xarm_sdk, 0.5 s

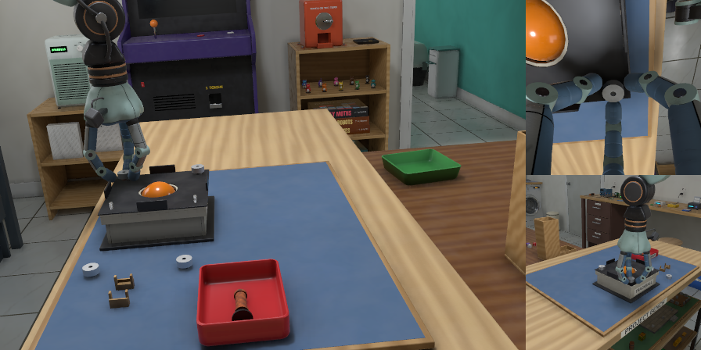R 391 95 83, 1 0 -100, -79 61 -1, 26, tips 0 -21 147, 18 10 147, -18 11 147. Base. Camera 583 -799 388, 4 94 -35, 100 -7 -6
arm.set_servo_cartesian([391.4, 95.1, 82.9, -179.6, 0.0, -127.3])
arm.set_gripper_position(156)
arm.move_thumb(0.0, -21.4, 146.7)
arm.move_index(18.3, 10.3, 147.2)
arm.move_middle(-18.0, 10.5, 147.1)
base.move(0.0, 0.0, 0.0)

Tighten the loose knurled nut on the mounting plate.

arm.set_servo_cartesian([391.1, 94.8, 83.1, -179.6, 0.1, -117.0])
arm.set_gripper_position(92)
arm.move_thumb(0.0, -16.4, 146.7)
arm.move_index(12.2, 7.3, 147.1)
arm.move_middle(-13.0, 7.5, 147.1)
base.move(-0.1, -0.2, 0.0)
